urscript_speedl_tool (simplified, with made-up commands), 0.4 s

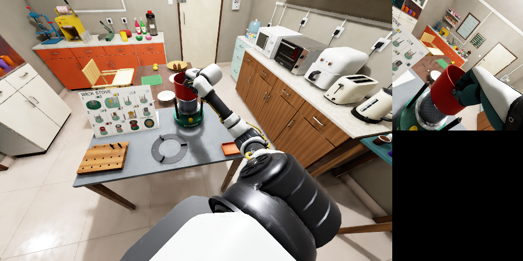R -38 389 665, -20 90 38, -47 -43 77, 0, tips 18 44 122, 20 55 126, 2 50 124, -12 50 121, -28 50 109. Base. Head -41 49. Camera 713, 0 76 65, 100 0 0

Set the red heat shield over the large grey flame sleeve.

speedl(in_tool([0.003, -0.068, 0.137, -0.01, 0.00, -0.01]), a=5)
rq_move(255)
set_thumb([0.000, 0.000, 0.000])
set_index([-0.003, -0.003, -0.005])
set_middle([0.000, 0.000, 0.000])
set_ring([-0.002, 0.003, 0.002])
set_little([0.002, -0.002, -0.002])
set_base([0.000, 0.000, 0.000])
set_head([0.00, 0.00])
